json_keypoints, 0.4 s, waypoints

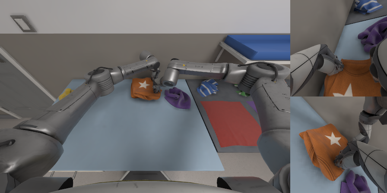R 643 -85 823, 0 0 -100, 95 31 1, 0, tips 19 52 134, 26 58 136, 8 51 135, -11 52 132. L 781 -76 821, -11 11 -99, -69 70 16, 0, tips 18 -47 134, 26 -52 135, 6 -53 136, -11 -51 132. Base. Head 0 48. Camera 134 -2 1341, 67 0 -75, 0 -100 0
{"right": {"points": [642.8, -85.5, 942.6, 633.8, -88.1, 822.6, 652.8, -82.0, 822.7], "thumb": [18.9, 52.4, 133.6], "index": [26.1, 58.0, 136.4], "middle": [7.9, 51.4, 135.2], "ring": [-11.1, 51.6, 131.8]}, "left": {"points": [794.5, -89.5, 939.7, 774.1, -68.7, 822.9, 787.9, -82.7, 819.6], "thumb": [17.9, -46.5, 134.1], "index": [25.8, -52.1, 135.1], "middle": [5.8, -52.7, 135.5], "ring": [-11.4, -50.8, 131.7]}, "base": [0.0, 0.0, 0.000], "head": [-0.001, 0.837]}

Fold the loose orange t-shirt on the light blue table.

{"right": {"points": [643.7, -83.0, 952.6, 633.8, -86.2, 832.6, 652.9, -79.8, 832.6], "thumb": [23.9, 89.7, 110.8], "index": [19.7, 31.6, 123.1], "middle": [4.9, 40.2, 128.6], "ring": [-11.1, 51.5, 131.8]}, "left": {"points": [789.4, -82.7, 950.3, 772.3, -64.4, 832.5, 785.7, -79.0, 830.0], "thumb": [22.9, -85.6, 111.1], "index": [17.8, -28.9, 123.0], "middle": [5.2, -39.8, 128.5], "ring": [-11.4, -51.6, 131.7]}, "base": [-0.2, 0.2, 0.000]}
